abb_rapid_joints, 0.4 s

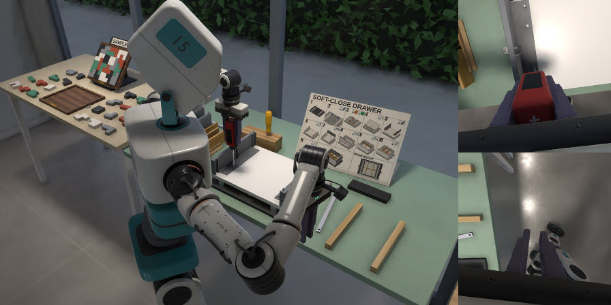R joints 107 82 -85 123 -75 107 113, 329 -361 214, 0 0 -100, -94 -35 0, 18. L joints 106 60 -90 129 105 -96 -80, 336 227 186, 0 0 -100, 50 -86 0, 42. Torso joints 401. Base. Camera -115 -1039 1027, 27 79 -56, 94 -35 -4
T_ROB_R: MoveAbsJ [107.0,81.6,-85.2,123.2,-75.3,106.7,113.4], vmax, fine, tool0;
T_ROB_R: g_MoveTo 17.8;
T_ROB_L: MoveAbsJ [106.1,60.3,-90.2,128.8,105.1,-95.7,-80.4], vmax, fine, tool0;
T_ROB_L: g_MoveTo 41.9;
Set_torso [401.0];
Set_base [0.0,0.0,0.0];

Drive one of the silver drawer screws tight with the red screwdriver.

T_ROB_R: MoveAbsJ [107.0,81.2,-85.2,122.9,-75.2,106.8,113.5], vmax, fine, tool0;
T_ROB_L: MoveAbsJ [105.1,60.9,-91.0,129.5,103.2,-94.7,-80.6], vmax, fine, tool0;
T_ROB_L: g_MoveTo 31.9;
Set_base [0.0,0.1,0.0];
